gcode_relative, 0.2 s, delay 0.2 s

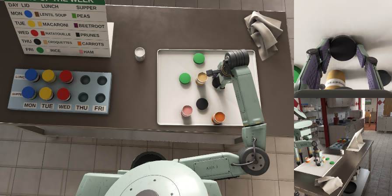R 639 -296 24, 0 0 -100, -99 -14 0, 52. Base. Camera 236 6 1129, 27 2 -96, 6 -100 -1

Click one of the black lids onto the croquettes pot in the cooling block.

G91 G1 X0.1 Y10.2 Z39.3 A0.0 B0.0 C0.0 S39.9
